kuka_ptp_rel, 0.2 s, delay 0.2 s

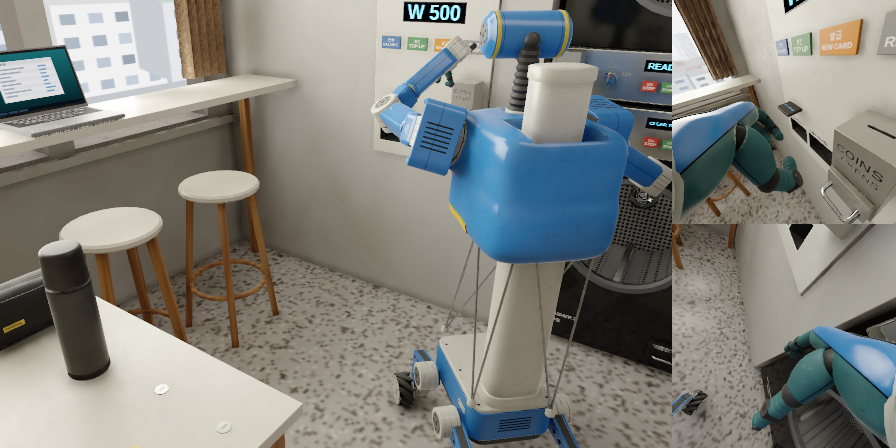R joints 9 60 0 144 58 -103 48, 385 -267 77, -21 0 -98, 98 0 -21, 96, tips 15 -12 123, 21 106 124, 4 106 125. L joints 82 26 -37 87 29 -102 97, 691 -6 332, 41 -36 -84, -78 -61 -12, 19, tips 17 -23 106, 17 -70 108, 6 -44 74. Torso joints 464. Base. Camera -1215 658 679, 90 -13 -42, -14 -99 0

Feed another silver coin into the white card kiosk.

L: PTP_REL {A1 -3.57, A2 5.75, A3 0.14, A4 5.93, A5 2.48, A6 -0.42, A7 -7.28}
L: GRIP(18.4)
